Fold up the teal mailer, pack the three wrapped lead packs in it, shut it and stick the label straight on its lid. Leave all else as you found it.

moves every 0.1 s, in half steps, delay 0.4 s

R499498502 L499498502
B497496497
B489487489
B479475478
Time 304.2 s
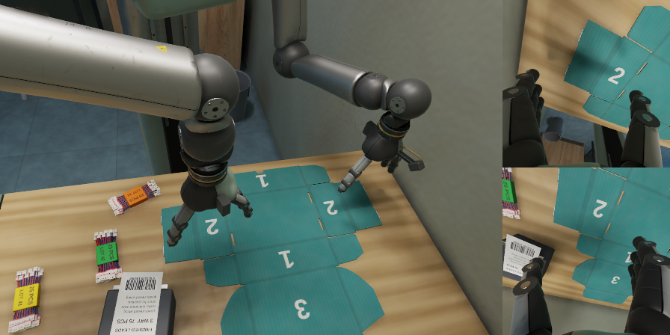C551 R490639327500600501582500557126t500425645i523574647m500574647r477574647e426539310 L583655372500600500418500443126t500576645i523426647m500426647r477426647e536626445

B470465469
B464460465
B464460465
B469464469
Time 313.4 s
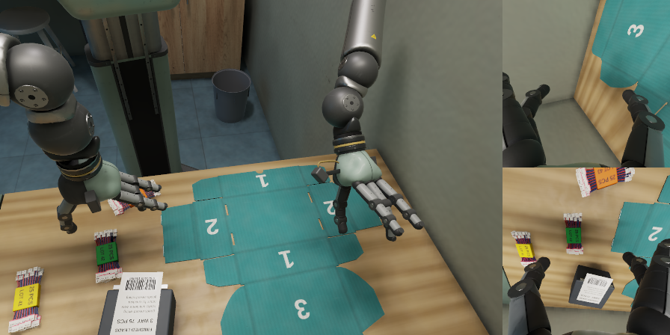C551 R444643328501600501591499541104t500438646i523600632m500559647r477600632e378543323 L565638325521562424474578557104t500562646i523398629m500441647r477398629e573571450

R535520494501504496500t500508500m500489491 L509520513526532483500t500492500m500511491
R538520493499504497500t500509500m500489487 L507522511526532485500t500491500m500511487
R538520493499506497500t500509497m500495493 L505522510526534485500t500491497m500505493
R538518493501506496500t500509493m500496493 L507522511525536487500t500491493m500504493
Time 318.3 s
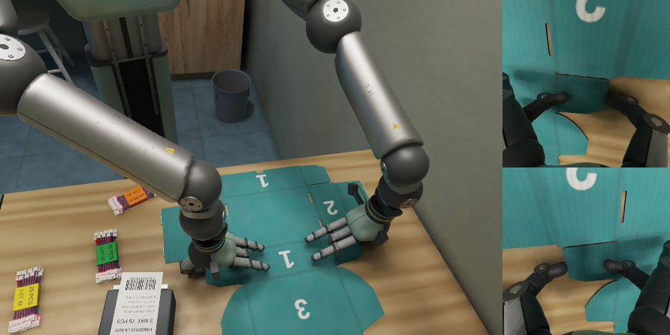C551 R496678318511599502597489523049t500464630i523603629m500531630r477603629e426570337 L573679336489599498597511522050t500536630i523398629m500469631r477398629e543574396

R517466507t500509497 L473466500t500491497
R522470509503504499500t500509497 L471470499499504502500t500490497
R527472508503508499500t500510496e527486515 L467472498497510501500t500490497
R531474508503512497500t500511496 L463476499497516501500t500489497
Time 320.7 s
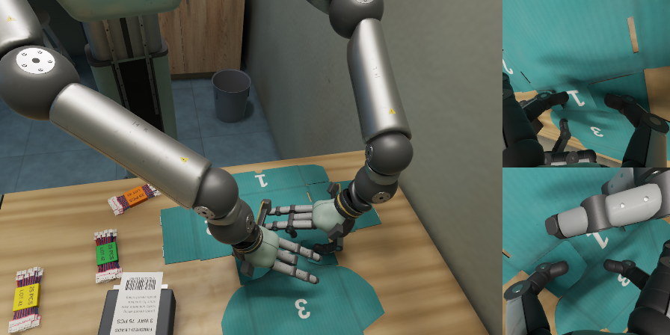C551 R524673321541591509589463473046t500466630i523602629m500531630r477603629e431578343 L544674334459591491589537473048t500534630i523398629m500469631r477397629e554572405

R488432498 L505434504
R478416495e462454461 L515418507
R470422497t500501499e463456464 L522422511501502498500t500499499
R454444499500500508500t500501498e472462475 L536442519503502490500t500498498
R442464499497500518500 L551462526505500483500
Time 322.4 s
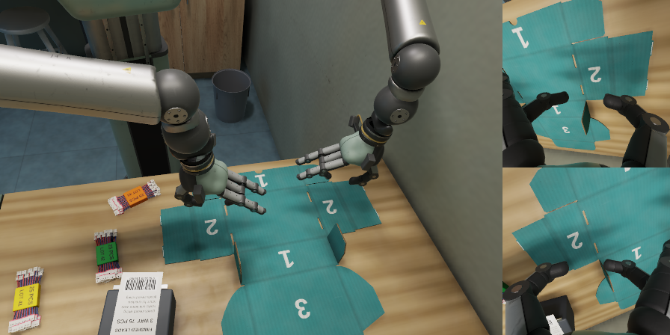C551 R489654348518598503598482501046t500467629i523602629m500531630r477603629e409562328 L565657370483598496599517501046t500532629i523398629m500469631r477397629e574556441

R476530549497484503500 L496524547503486497500
R484520533499490502500 L496516532503490499500
R489510515 L497508516
L496502505
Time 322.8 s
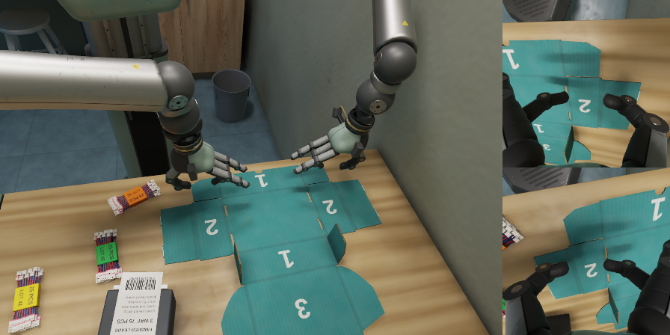C551 R482663363513599503598486516046t500467629i523602629m500531630r477603629e411567329 L565665384487599497598513516046t500532629i523398629m500469631r477397629e575559451

R497498501
hold
hold
hold
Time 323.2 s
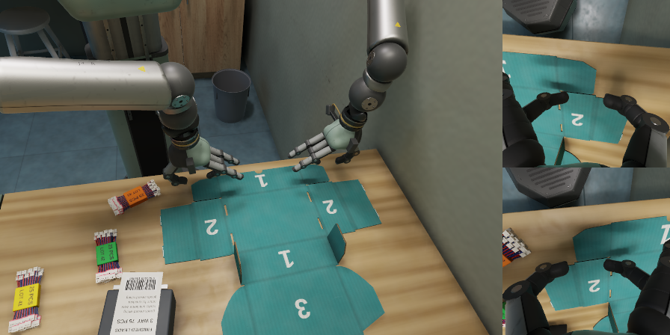C551 R479667369512599503597488523046t500467629i523602629m500531630r477603629e413571330 L564668390488599498597512522046t500532629i523398629m500469631r477397629e576560456

L500496500
L501498498
L499498497
L498498499
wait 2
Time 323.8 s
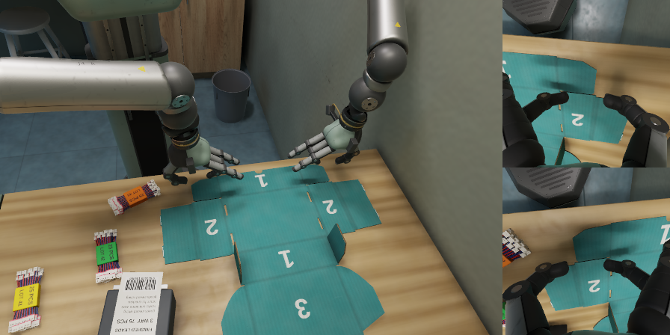C551 R479667369512599503597488522046t500467629i523602629m500531630r477603629e413571330 L565668390488599498597512522046t500532629i523398629m500469631r477397629e576560456

R497518501 L495516503500498500500e499502489
R497540501498498499500 L493536502
R497548501 L493544502
R498544499e505524510 L494542505
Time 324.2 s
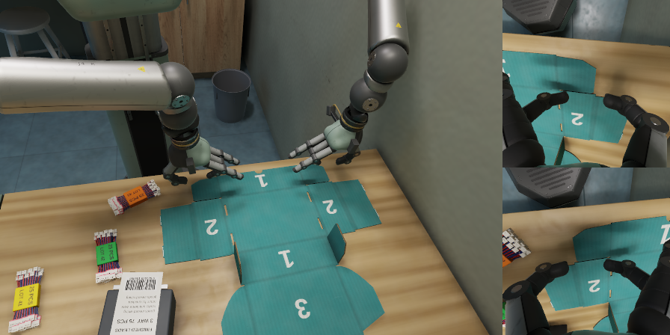C551 R479667369512599503597488522046t500467629i523602629m500531630r477603629e413571330 L565668390488599498597512522046t500532629i523398629m500469631r477397629e576560456

R499534502e506516508 L492534504
R501524503 L493522502
L496510501
hold
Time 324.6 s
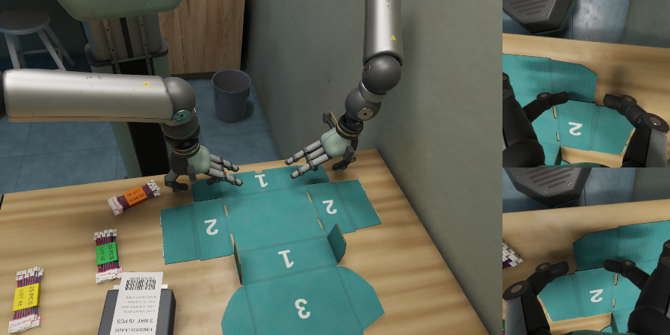C551 R479676369512599503596488523046t500467629i523602629m500531630r477603629e413576332 L564677390488599498597512523046t500532629i523398629m500469631r477397629e575563453

L496504501500500500500
R499502502t500500501 Lt500501501
L494502500
R507502504 L488502498t500501502
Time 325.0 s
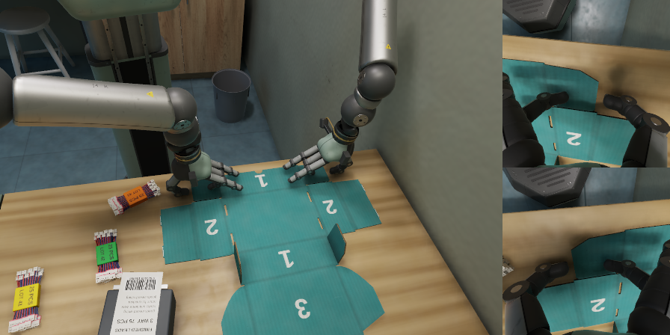C551 R480679369512599502596488524045t500467628i523602629m500531630r477603629e414577333 L564680390489599497597512523046t500532628i523398629m500469631r477397629e575565452

R515502507t500500502 L480500496
R517500505 L476500497
R517498505 L478498497t500500502
R511488504 L484488499
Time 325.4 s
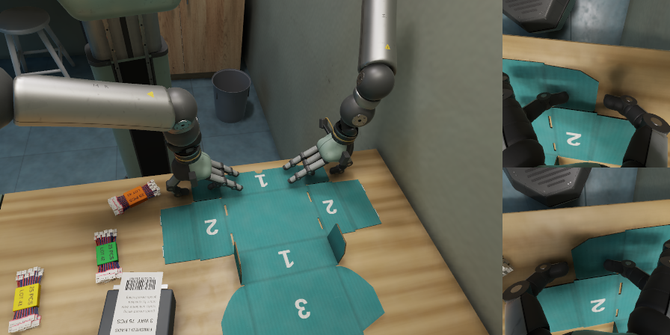C551 R480679370512599502596488524046t500467628i523602629m500531630r477603629e415577333 L563680390489599497597511523046t500533628i523398629m500469631r477397629e575565452

R510476503 L485476500t500498501
R509466505t500505499 L486466498t500496500
R511462505 L484462497t500494499
R515464507t500507498 L480464496t500493498
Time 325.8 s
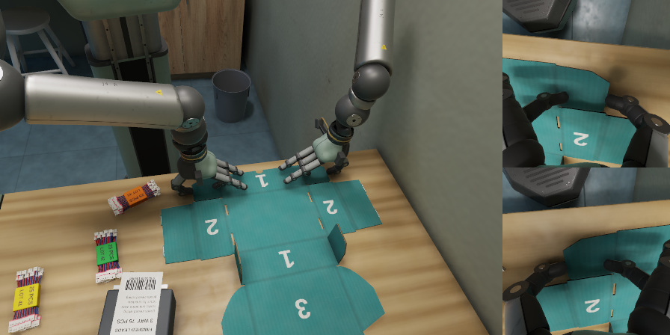C551 R483678370511599502597489524049t500464630i523602629m500531630r477603629e418577335 L560679389489599498597511523050t500537631i523398629m500469631r477397629e575565451

R517468507t500508497 L478468495t500491497
R520470508501496498500t500510497 L475470494499496502500t500490497
R526470512501490498500t500510497e524478505 L471474491501492503500t500489497
R529474513499486497500t500511497e527478508 L468478490501488503500t500489497
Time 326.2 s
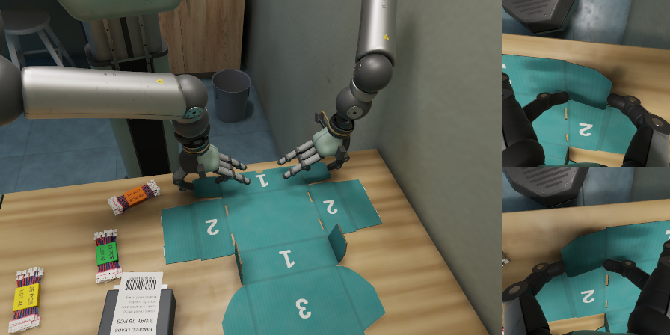C551 R485672371511599502596489524051t500462631i523602629m500531630r477603629e418574334 L558672389489599498597511523052t500539632i523398629m500469631r477397629e575562453

R531478516499484496500e524484510 L464480487501484504500t500489498
R531484516500484494500t500510499 L464486487500484506500t500490498
R530490518501482490500 L462490486501482511500t500492500
R530500518502478488500t500504502 L463502484500478515500
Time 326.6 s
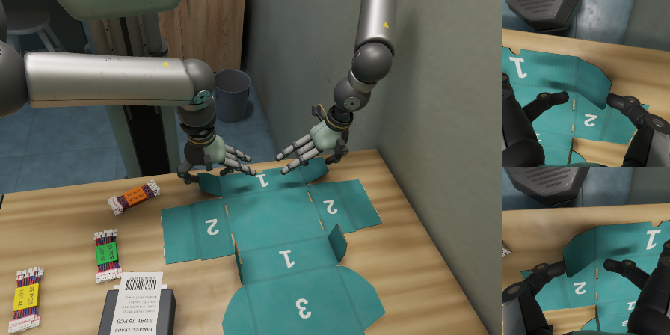C551 R488665372511599502595489530048t500465629i523602629m500531630r477603629e423569335 L555666388490599498595511529049t500536629i523398629m500469631r477397629e575560453

R530510520500476485500t500501503 L463510484500476515500t500498503
R533516521499474483500t500498505 L459516483501476517500t500502505i500495496
R531522520498474485500t500494506 L463522484501476517500t500506507i500496497e497512482
R531518516498476485500t500494504 L467520484502474515500t500507504
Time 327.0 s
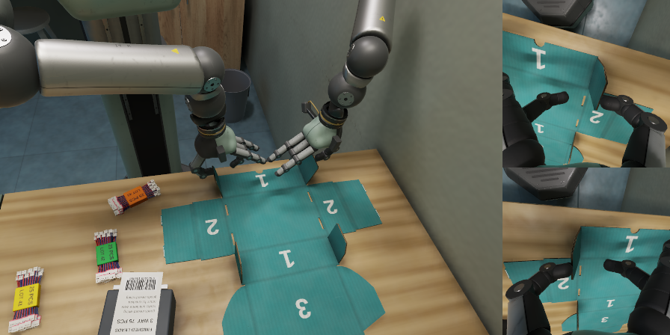C551 R495662374516599503589484543038t500475625i523602629m500531630r477601631e425567336 L548663385484599497589515543038t500525624i523403634m500469631r477397629e575561452

R524516516496478484500t500494502 L471516487502476515500t500506503
R519520514499484483500t500495502 L471520493501484517500t500505502
R518524510501490482500t500496501 L472524496499490516500t500504501
R519528506503496482500 L475526494497496516500t500504500
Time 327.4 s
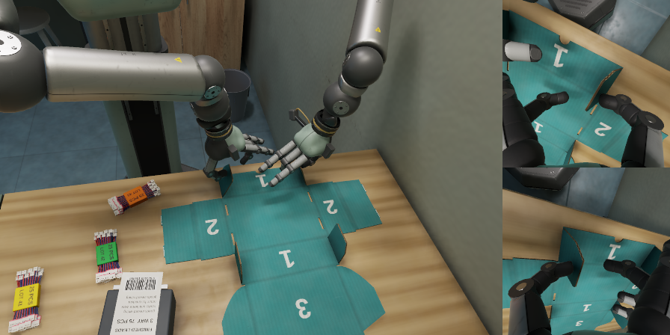C551 R502666378525597506579477557040t500473629i523602629m500531630r477602629e426570337 L541666382475597495579523556041t500527630i523397629m500469631r477397629e575563450

R517528505503500484500t500497500 L478526495495498515500
R510518503 L486518498
R502504501501500496500 L494506500497500503500
hold
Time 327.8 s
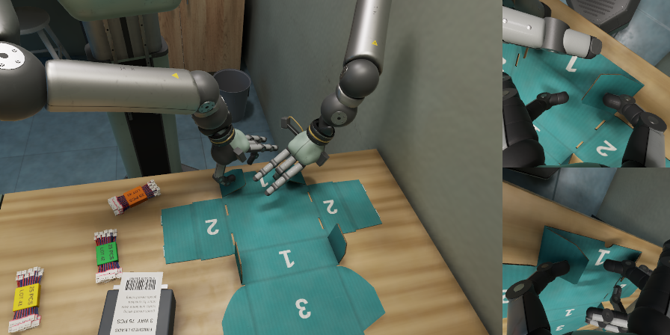C551 R507671380536593509569468565045t500468631i523602629m500531630r477602629e424574337 L536671380465593492569532565046t500532631i523398630m500469631r477397629e574566448

hold
R497500501
Lt500499500
Rt500501500
